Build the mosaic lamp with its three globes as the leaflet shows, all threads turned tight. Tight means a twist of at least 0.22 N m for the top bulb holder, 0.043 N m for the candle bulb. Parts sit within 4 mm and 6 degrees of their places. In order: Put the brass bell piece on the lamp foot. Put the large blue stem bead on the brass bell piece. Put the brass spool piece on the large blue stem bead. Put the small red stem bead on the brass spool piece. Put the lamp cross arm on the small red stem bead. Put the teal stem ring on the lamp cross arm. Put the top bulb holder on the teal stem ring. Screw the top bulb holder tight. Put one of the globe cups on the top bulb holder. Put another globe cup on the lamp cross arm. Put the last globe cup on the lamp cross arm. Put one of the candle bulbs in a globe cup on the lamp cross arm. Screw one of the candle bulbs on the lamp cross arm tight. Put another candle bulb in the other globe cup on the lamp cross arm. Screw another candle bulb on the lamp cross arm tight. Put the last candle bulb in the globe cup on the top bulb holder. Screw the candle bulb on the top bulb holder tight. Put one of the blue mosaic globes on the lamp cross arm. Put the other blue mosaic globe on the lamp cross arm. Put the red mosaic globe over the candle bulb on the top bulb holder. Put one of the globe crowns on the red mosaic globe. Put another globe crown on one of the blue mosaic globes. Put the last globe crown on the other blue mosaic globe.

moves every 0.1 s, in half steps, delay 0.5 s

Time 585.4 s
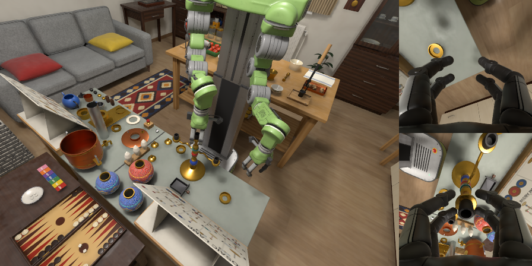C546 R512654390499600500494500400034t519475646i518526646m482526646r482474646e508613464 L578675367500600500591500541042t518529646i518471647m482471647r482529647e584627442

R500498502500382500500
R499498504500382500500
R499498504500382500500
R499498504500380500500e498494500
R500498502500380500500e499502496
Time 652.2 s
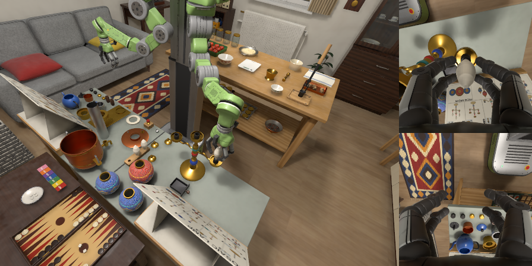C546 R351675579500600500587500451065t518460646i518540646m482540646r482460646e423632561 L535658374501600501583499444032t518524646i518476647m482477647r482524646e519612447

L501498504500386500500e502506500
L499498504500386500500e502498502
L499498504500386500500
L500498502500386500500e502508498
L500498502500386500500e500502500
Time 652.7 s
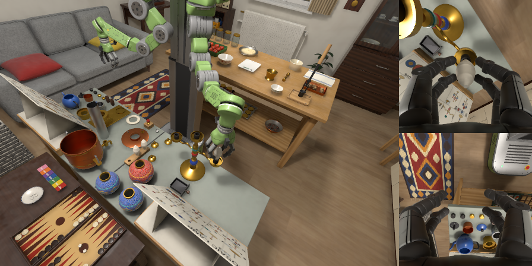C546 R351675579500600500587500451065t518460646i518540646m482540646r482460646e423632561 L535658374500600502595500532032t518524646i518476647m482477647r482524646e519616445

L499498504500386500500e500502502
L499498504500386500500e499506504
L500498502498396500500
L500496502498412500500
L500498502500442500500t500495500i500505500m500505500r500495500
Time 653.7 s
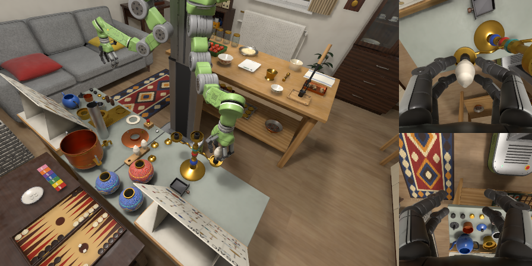C546 R351675579500600500587500451065t518460646i518540646m482540646r482460646e423632561 L535658374499600499433500574032t518524646i518476647m482477647r482524646e520620446

Lt500489496i500515494m500515494r500485494
L500498502500516500500i500515494
L500496502500544500500
L499496504500574500500
L499496504500598500500
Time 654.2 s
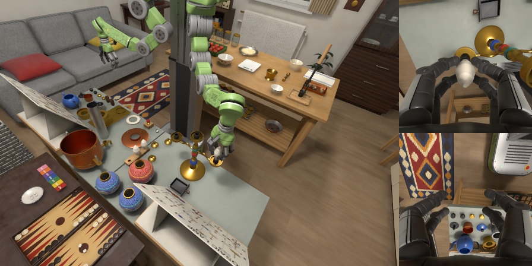C546 R351675579500600500587500451065t518460646i518540646m482540646r482460646e423632561 L535658374499600499426500568017t518516647i518483647m482483647r482516646e520620446

L502496502498612500500t500491496i500515494m500513494r500487494
L500496502498618502500t500490495i500516493m500515493r500485493
L499496504500618500500t500489495
L500496502500618500500i500516493
L500496502500618500500t499489495i500518492m500516493r500484493
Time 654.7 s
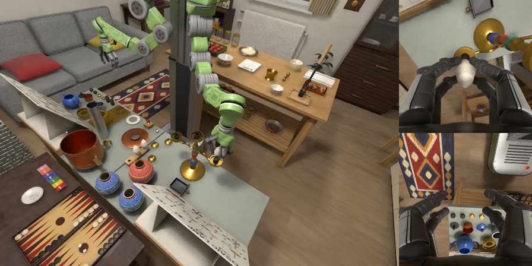C546 R351675579500600500587500451065t518460646i518540646m482540646r482460646e423632561 L535658374498600500457499590012t519513646i518485645m482486645r482513645e520618446

L499496504500618500500m500516493r500483493
L499496504498618500500i500518492m500517493
L500496502498618500500
L500496502500618500500m500516493
L500496502500618500500r500484493
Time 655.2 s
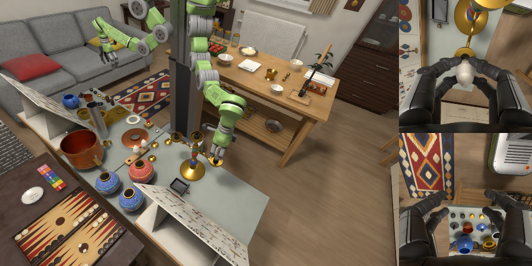C546 R351675579500600500587500451065t518460646i518540646m482540646r482460646e423632561 L535658374498600502558500582011t519512645i518486645m482487645r482512645e520613446

L500496502500618500500
L499496504498618500500t499490495i501517492m501515493r501485493
L499496504498618500500
L499496504500618500500e497500504
L499496504500618500500
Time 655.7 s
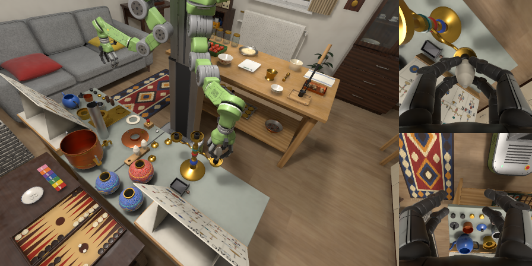C546 R351675579500600500587500451065t518460646i518540646m482540646r482460646e423632561 L535658374500600502599500489010t519512645i518486645m482487645r482512645e519608447

L499496504500618500500t499489495i501518492m501516493r501483492
L499496504498616500500
L499496504498618500500
L499496504500608500500
L499496504500592500500
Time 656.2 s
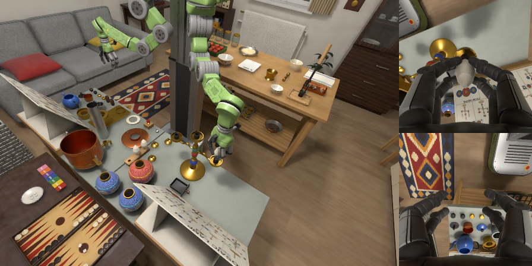C546 R350675579500600500587500451065t518460646i518540646m482540646r482460646e423632561 L535658373501600500548500412010t519512645i518486645m482487645r482512645e518606448

L499496504500564500500t500494498i500509497m500509497r500491497
L499496504498532500500t500501500i500501500m500501500r500499500
Li500499500m500499500r500501500
Lt500501500i500499500m500499500r500501500
L500498502t500502499i500498499m500498499r500501499
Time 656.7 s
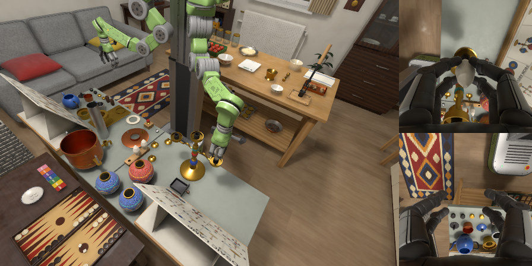C546 R351675579500600500587500451065t518460646i518540646m482540646r482460646e423632561 L535659374501600499448500414010t519512645i518486645m482487645r482512645e518602450

Lt500502500i500497500m500497500r500502500
L500498502500484500500t499508500i500493500m500492500r500508500
L500498502500454500500t499508501i500492501m500491501r500510501
L499498504500422500500i500494501m500494501r500508501
L499498504500400500500t500502501i500498501m500498501r500503501
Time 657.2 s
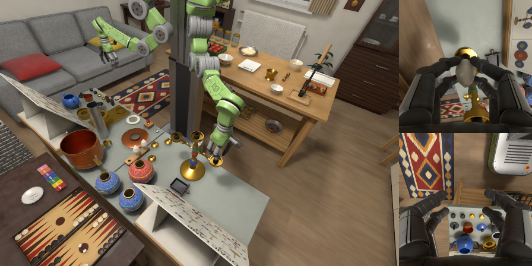C546 R351675579500600500587500451065t518460646i518540646m482540646r482460646e423632561 L535658374501600498426499433014t519514646i518484646m482485646r482514645e518601450

L500498502500388500500
L500500502502382500500i500501500
L502498502500380500500
L500498502500382500500
L499498504500382500500
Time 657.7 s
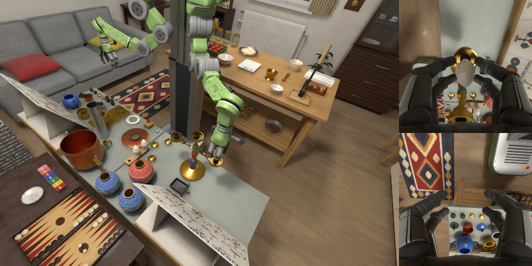C546 R351675579500600500587500451065t518460646i518540646m482540646r482460646e423632561 L535658374501600499467499406032t518523646i518476647m482476646r482524646e518604450

L500498502500382500500
L500498502500382500500
L500498502500382500500
L502498502500382500500
L502498502500382500500
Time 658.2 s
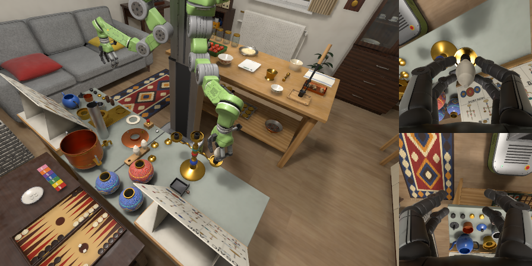C546 R351675579500600500587500451065t518460646i518540646m482540646r482460646e423632561 L535658374502600501558500419031t519523647i518476647m482477647r482523646e518608448

L499498504500382500500
L499498504500382500500
L500498502500384502500e502506500
L500498502500382502500
L499498504500382500500e502506502
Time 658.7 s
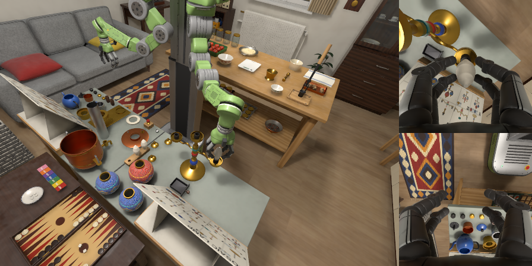C546 R351675579500600500587500451065t518460646i518540646m482540646r482460646e423632561 L535658374501600502599499512031t519523647i518476647m482477647r482523646e519614446

L499498504500382500500e500506502
L500498502500382500500e500502502
L502498502500382500500
L500498502500392500500e500510502
L499498504500408500500
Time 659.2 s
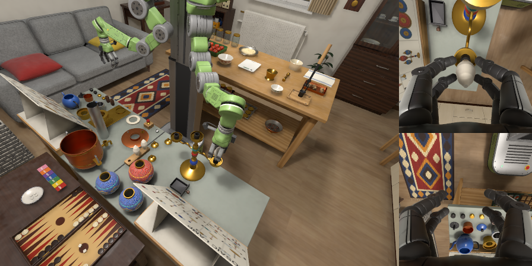C546 R351675579500600500587500451065t518460646i518540646m482540646r482460646e423632561 L535658374498600501537500593031t519523647i518476647m482477647r482523646e520617445

L499498504500440500500t500495500i500505500m500505500r500496500
hold
L500498502500498500500t500495500i500505500m500505500r500496500
Lt500495500i500505500m500505500r500496500
Li500505500m500505500r500496500
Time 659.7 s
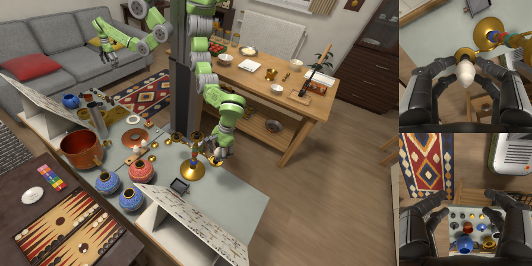C546 R351675579500600500587500451065t518460646i518540646m482540646r482460646e423632561 L535658374498600499441499581031t519523647i518476647m482477647r482523646e520619446

Lr500496500
Lt500496499i500506498m500506498r500495499
L499498504500516500500t500492497i500511495m500511495r500490496
L500498502500544500500t500491496i500513494m500512494r500489495
L500498502498574500500t500494497i500510496m500509496r500492497
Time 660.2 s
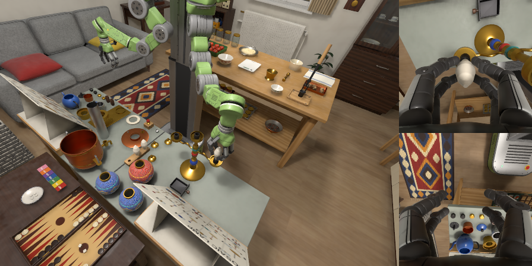C546 R351675579500600500587500451065t518460646i518540646m482540646r482460646e423632561 L535658374498600499428499569018t519516647i518483647m482483647r482518646e520620446

L500496502498600500500t499494497i500510496m500509496r500492497
L500496502500612500500t499491496i500513495m500512495r500489495
L500496502500618500500t499489495i500517493m500516493r500485493
L500496502498618500500t500488494i500518492m500517492r500484493
L500496502498618500500m500517492
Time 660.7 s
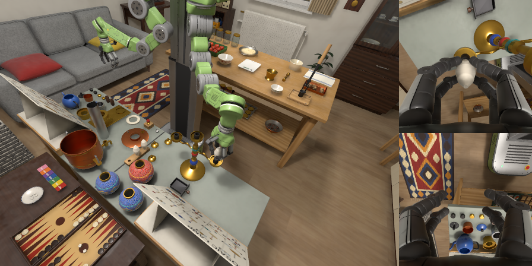C546 R351675579500600500587500451065t518460646i518540646m482540646r482460646e423632561 L535659374498600500444499583011t519513646i518486645m482487645r482514645e520620446

L500496502500618500500r500484493
L500496502500618500500t499488495i500518492r500483493
L500494502500618500500m500517492
L500494502500618500500i500519491
L500496502498618500500
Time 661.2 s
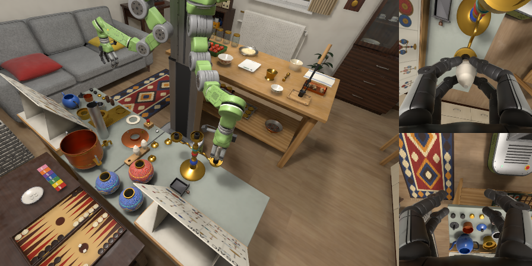C546 R351675579500600500587500451065t518460646i518540646m482540646r482460646e423632561 L535659373498600501541500591010t519513645i518487645m482488645r482513645e520615446

L500496502498616500500i500518492m500517493r500484493
L500496502498618500500
L500496502500618500500
L500496502500618500500t499489495i500517492m500516493r500486494
L500496502500618500500e497494504
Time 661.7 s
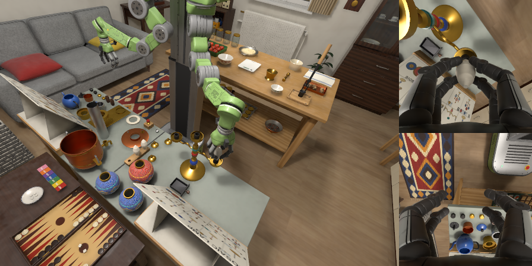C546 R351675579500600500587500451065t518460646i518540646m482540646r482460646e423632561 L535659373500600502600500508010t519513645i518487645m482488645r482513645e519610446

L499496504498618500500t499490495i500516493m500515493r500487494e499504506
L499496504498618500500t499490496m500514494e499506506
L500496502500618500500
Re500498500 L500496502500618500500e500504502
L500496502498608500500
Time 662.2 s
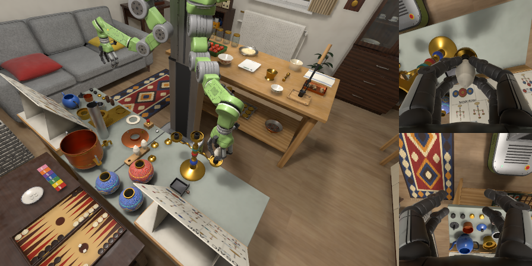C546 R351675579500600500587500451065t518460646i518540646m482540646r482460646e423632561 L535659374501600501555500417010t519512645i518487645m482488645r482513645e518606448

Re500498500 L500496502498590500500e502506502
L500496502500562500500t499495498i500508497m500507497r500494498
L500496502500532500500t500500499i500501500m500501500r500499500
Lt500501500i500499500m500499500r500501500
Lt500502500i500499500m500499500r500501500
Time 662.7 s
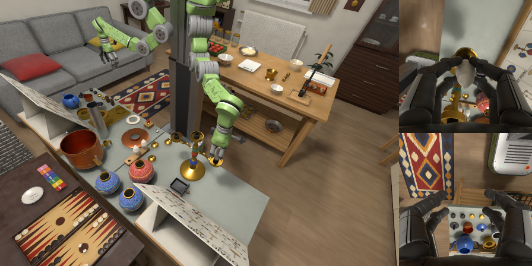C546 R351675579500600500587500451065t518460646i518540646m482540646r482460646e423632561 L535659374501600499454500411010t519513645i518487645m482487645r482513645e518606449

Lt500502500i500499499m500498499r500502499
Lt500503500i500498500m500498500r500503500
L499498504500484500500t499508500i500493500m500492500r500508500
L499498504500454500500i500492500m500491500r500509501
L500498502500422500500t499505501m500492501r500506502
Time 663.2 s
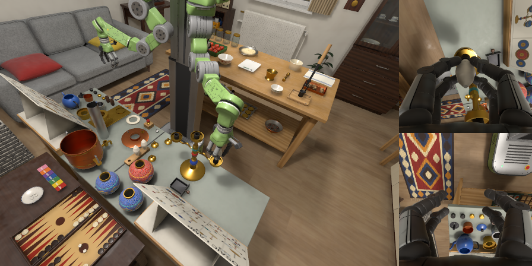C546 R351675579500600500587500451065t518460646i518540646m482540646r482460646e423632561 L535659374501600498424500435014t519514646i518484646m482485646r482515645e518606450

L500498502500400500500i500497501m500497501r500502501
L500498502500388500500i500500501m500500501
L500500502500382500500
L500498502500380500500m500501500
L500498502500382500500
L500498502500382500500
